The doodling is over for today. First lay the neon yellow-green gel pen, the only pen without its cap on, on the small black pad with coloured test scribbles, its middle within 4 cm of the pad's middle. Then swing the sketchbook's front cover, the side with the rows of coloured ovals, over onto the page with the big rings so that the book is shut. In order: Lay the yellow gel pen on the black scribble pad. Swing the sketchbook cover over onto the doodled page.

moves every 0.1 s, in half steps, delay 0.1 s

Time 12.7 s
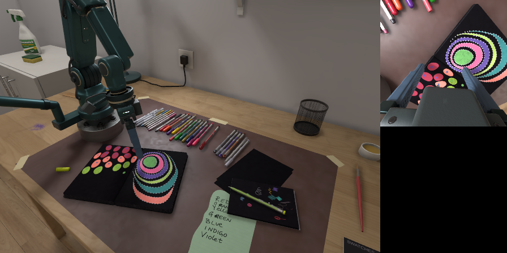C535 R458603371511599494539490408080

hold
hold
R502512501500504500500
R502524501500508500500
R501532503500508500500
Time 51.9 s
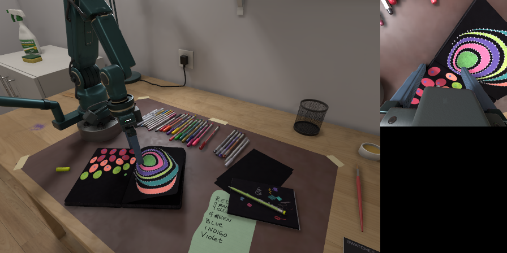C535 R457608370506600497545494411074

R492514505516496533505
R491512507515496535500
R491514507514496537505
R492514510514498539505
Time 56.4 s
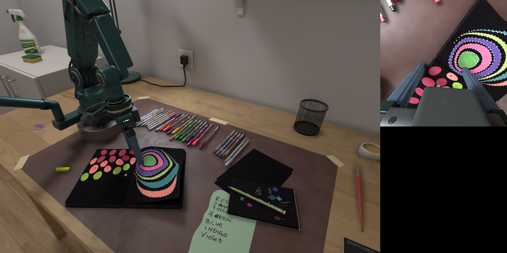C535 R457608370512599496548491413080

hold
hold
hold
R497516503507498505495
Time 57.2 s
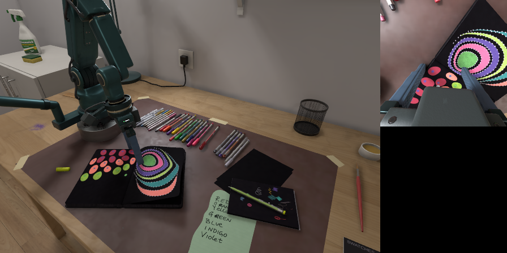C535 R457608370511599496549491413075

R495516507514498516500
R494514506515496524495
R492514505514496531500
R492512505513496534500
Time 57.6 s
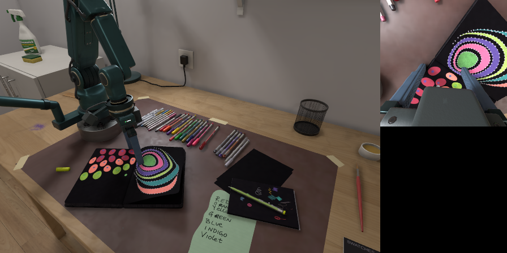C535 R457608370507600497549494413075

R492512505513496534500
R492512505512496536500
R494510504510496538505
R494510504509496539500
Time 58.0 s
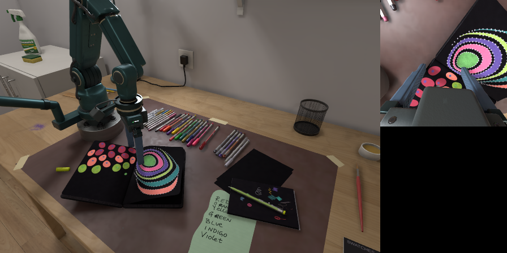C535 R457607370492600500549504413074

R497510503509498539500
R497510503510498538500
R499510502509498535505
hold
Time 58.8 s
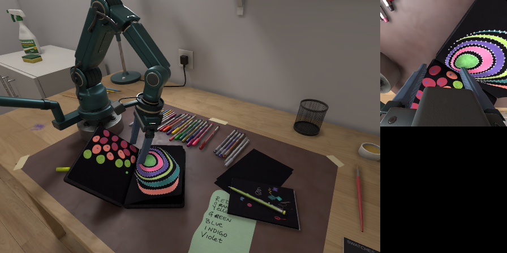C535 R458605370466594500545517412070

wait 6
R494516504509496505500
hold
hold
R494516504509496503505
hold
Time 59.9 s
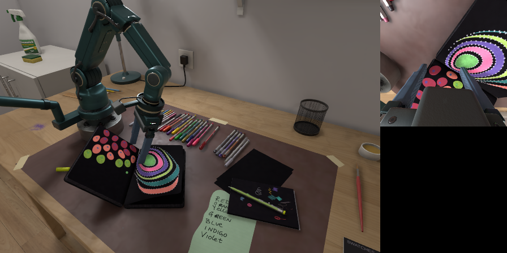C535 R458605370465594500544517412070

R495516502508496507500
R497514503509498516500
R499512502510500525500
R501510503510502531506
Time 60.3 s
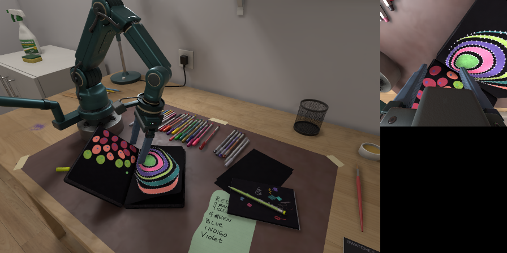C535 R458605370462593501544518412068

R501510503512502532500
R502512505514502531506
R502512505520504528500
R502512505520506526506
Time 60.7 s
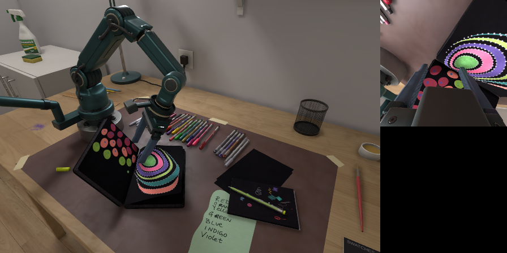C535 R459604370448585503536525410066

R505512504519508524500
R505514504517508523506
R507514505515510523500
R507516505514510520506
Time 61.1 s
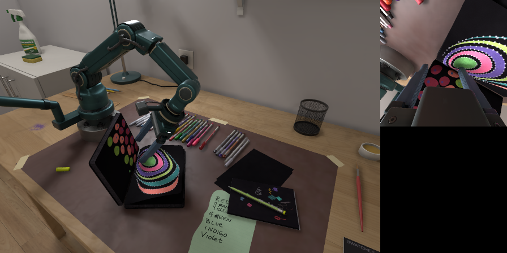C535 R460603370438578509526531409064

R508516503512512519500
R509518503510514519506
R510516502506514513506
R511508500499510497500
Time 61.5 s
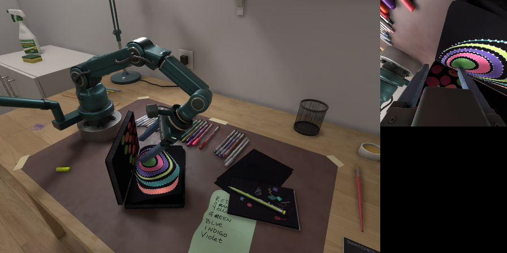C535 R462603370428568516513535407056

R511502500493506478500
R513500498492502463500
R516500504491500461500
R520500509480498472500
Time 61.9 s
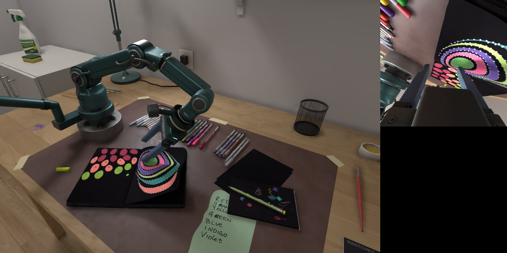C535 R463603370434574515512530405058

R529504519467498486500
R537508528456498497500
R540510531456498499500
R528506523468500499500
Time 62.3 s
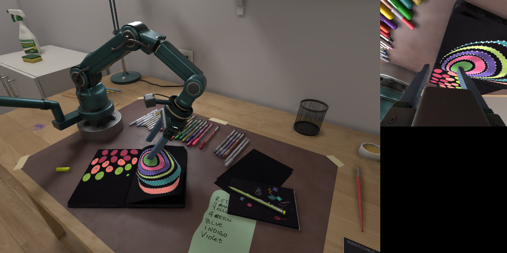C535 R468604372443582502516514402058

hold
hold
R502500501500500500500
hold
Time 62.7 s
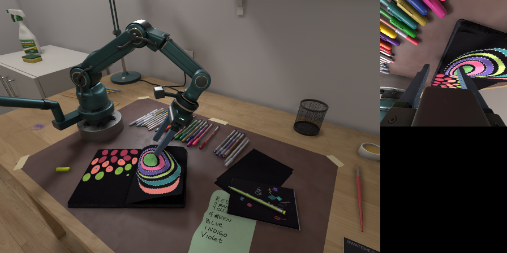C535 R471605375443582491516500401058

hold
R498488499506496489522
R496476499513490477500
R489468496522484461500
R479472494527476448500
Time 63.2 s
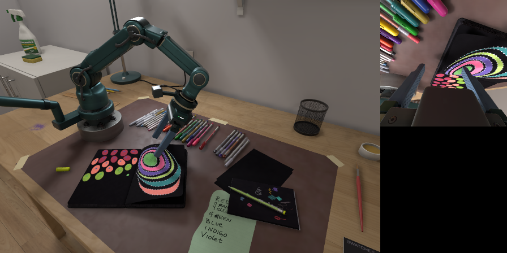C535 R471603375447585492518502402080

R471480492526472439500
R466488488520470433500
R459496483507470432500
R456504482496470435500
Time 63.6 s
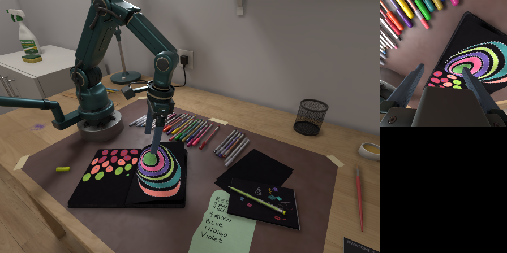C535 R466599373483598501536507407080

R456516482490476452500
R459526485489482471500
R472524490492488487500
R485514495
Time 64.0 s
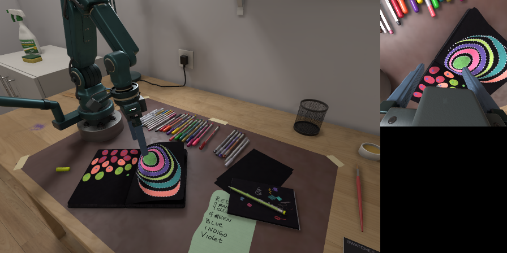C535 R459602371510599496548492413080

hold
hold
hold
R500514500
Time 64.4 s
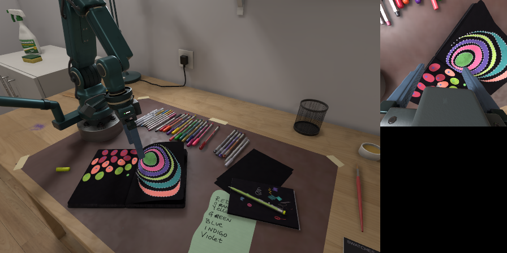C535 R458603370511599495550490414080

R500526500
R500532500
R499530502502500501500
R496526505504500501500
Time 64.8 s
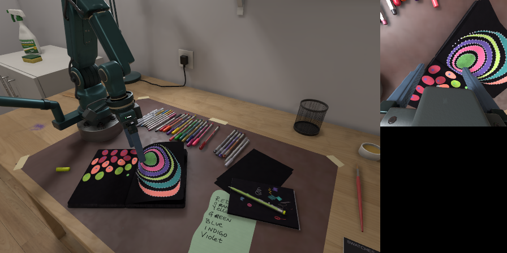C535 R458607370511599496549491414080

R495524507508502503500
hold
hold
hold
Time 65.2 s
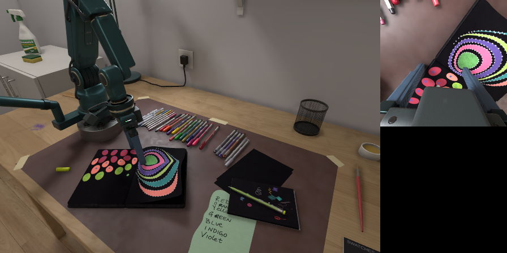C535 R458608370512599496549491413080

hold
R494514506507500505500
hold
hold
hold
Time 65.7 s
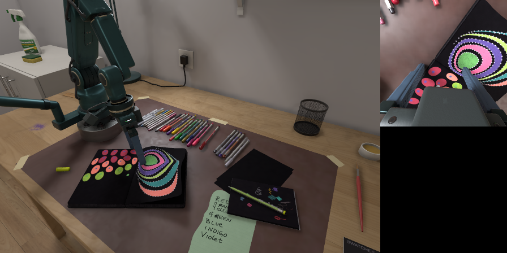C535 R458608370512599496549491414080

R497516503506498506495
R497516501
R497516503506496506495
hold
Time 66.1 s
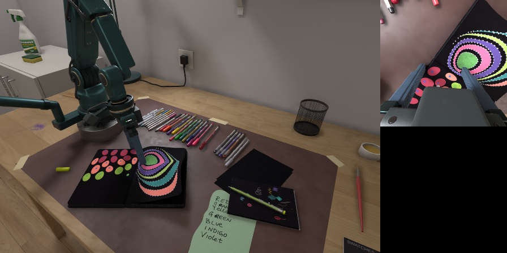C535 R458608370512599496550490414076

R496516505509498510500
R494516506513498517500
R491514507515496524505
R491514507514496531500
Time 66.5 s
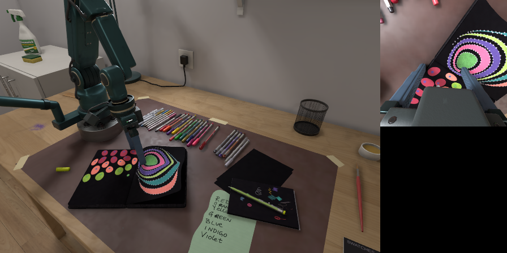C535 R459608370509600496550493414075

R491512507513496534500
R492512505512496536505
R492512505512496536500
R492512505511498536505
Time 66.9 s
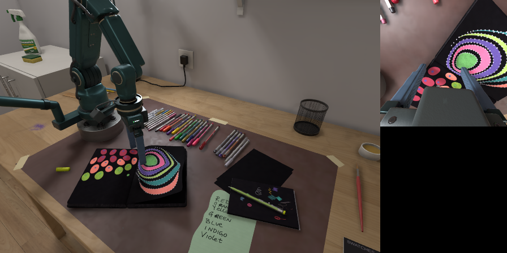C535 R459607370494600499551503414069

R494512506508502537500
R495510507506502536495
R496510505506502536500
R495510507507502534500
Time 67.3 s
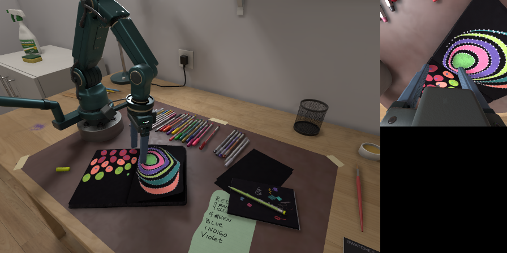C535 R459606369477597500550511414060

R495510507
R495512507507502515500
hold
hold
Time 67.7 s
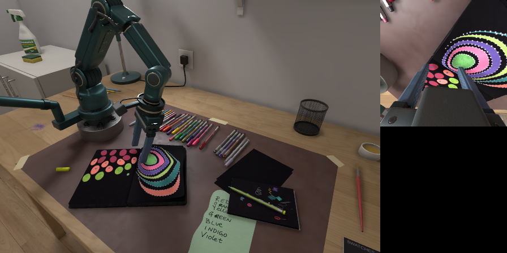C535 R459605369467594500547517414060

hold
R497498503504500501500
R499484502502500501500
R500482500
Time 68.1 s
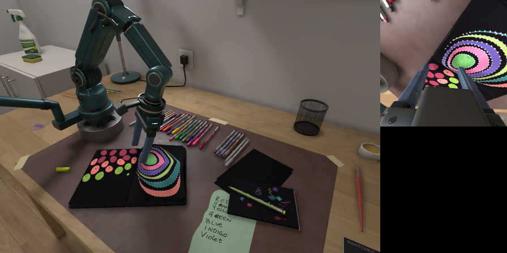C535 R459605370467594500547517413060

hold
R501494498500500500500
R500498500
hold
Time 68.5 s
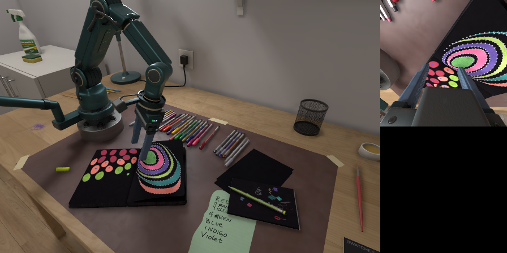C535 R459603369466594500547517414060

hold
R497498501500498489520
R496496501498498476500
R495496502496498464500
R495496502496498458500
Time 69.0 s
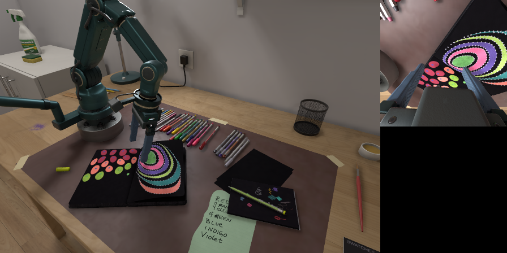C535 R459603370476597499549511414080

R497498503496496458500
R495500502496496458500
R495502502497496461500
R492504504498498465500
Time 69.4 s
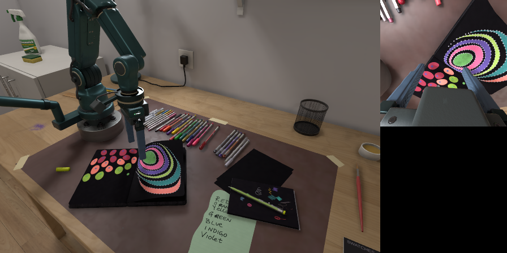C535 R458603370500600497552497415080

R495502502498498476500
hold
hold
hold
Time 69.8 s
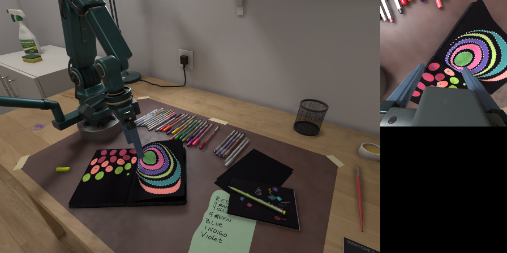C535 R458603370511599496552491415080

hold
R498512499
R497526501500502500500
R497532501
R499532502
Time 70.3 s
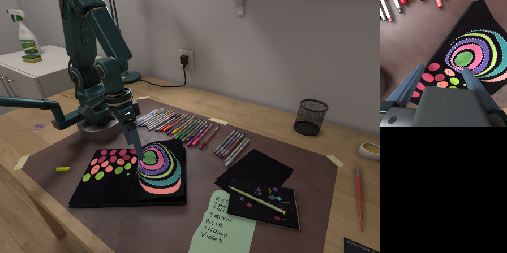C535 R457605370511599496552491415080

R499526504503500503500
R496522505505500504500
R496516505505500504500
R496514505
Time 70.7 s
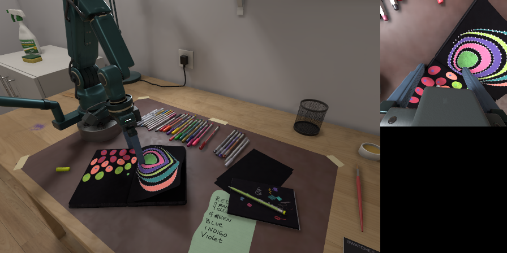C535 R457608371510599496552492415080

hold
hold
hold
hold
hold
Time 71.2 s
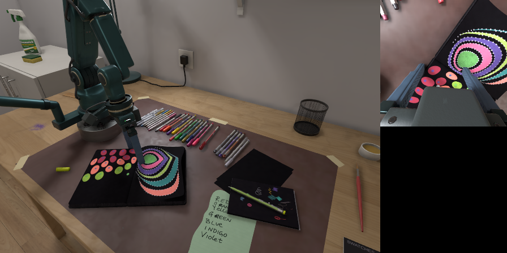C535 R457608371511599496552491415080

hold
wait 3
R496514505507498505495
R494516504507496505500
R494516504507496505495
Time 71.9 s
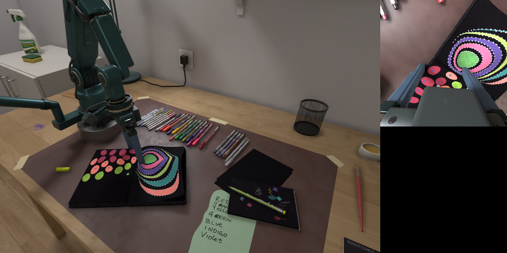C535 R457608371511599496552491415078

hold
R494516504509496512495
R494514506513494517500
R492514505514492526500
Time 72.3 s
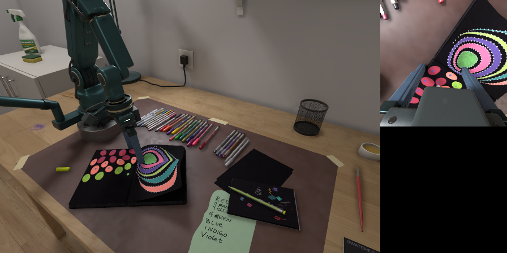C535 R457608370510599496552491415076

R490512505513492530500
R490512505511492534505
R490512503510492538500
R492510504509492539500
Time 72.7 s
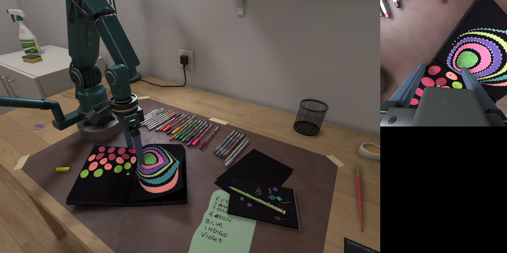C535 R457608370500600499554499416076

R492510504507492539505
R494510504507494539500
R494510504505496538505
R496510505505500538500
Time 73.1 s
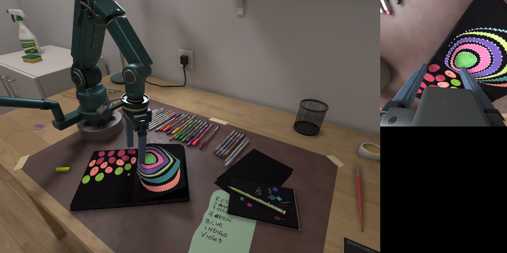C535 R457606370480598498556510418066

R498508506504502536500
R495510507505502527500
hold
hold
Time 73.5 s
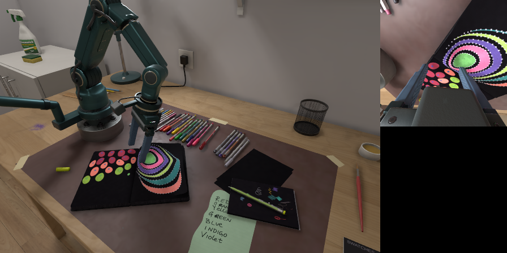C535 R457605370466594497553517417065

R494516506507500505497
hold
hold
hold
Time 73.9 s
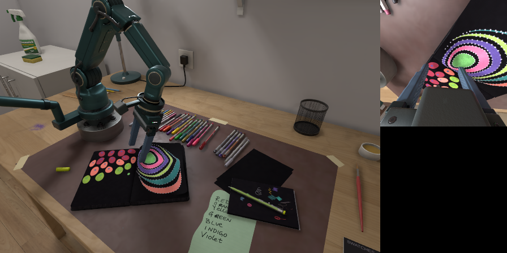C535 R458605370465593496553517417062

hold
R487512506
R480510508505500504500
R471510509
R464510512
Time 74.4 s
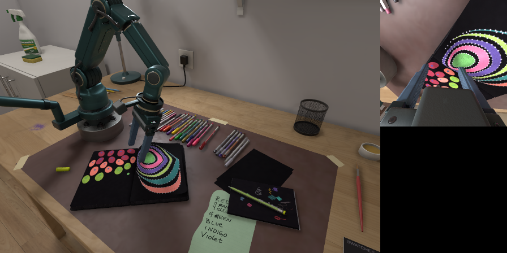C535 R457605370465594496554517417062

R459510513
R457510512
R460510511
R465508509505502504500
